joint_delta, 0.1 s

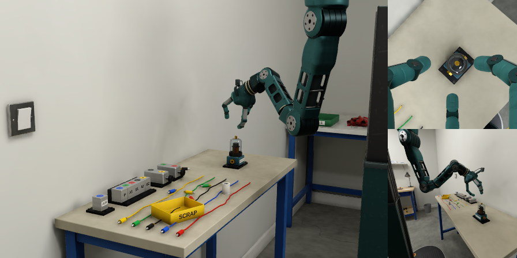R joints 47 10 118 31 -74 124, 443 -310 205, 34 -39 -86, -94 -17 -29, 65, tips 0 -41 152, 35 20 153, -35 20 153. Torso joints 824. Base. Camera -99 1541 519, 36 -91 -18, -93 -37 0

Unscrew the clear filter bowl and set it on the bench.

R484530471439487597501t500500500i500501500m499500500 B500500500
